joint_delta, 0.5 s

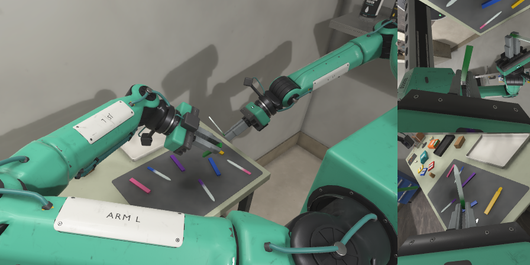R joints 98 44 -115 123 -101 17 36, 500 -14 98, 19 79 -58, 78 -48 -39, 8. L joints 106 54 -111 116 -26 64 74, 415 119 191, -49 -69 -54, 67 -69 28, 12. Torso joints 551. Camera 16 495 684, 60 -48 -64, -60 -80 5

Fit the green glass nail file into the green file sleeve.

R491554405576424232388492 L465543534556676329618488 T502
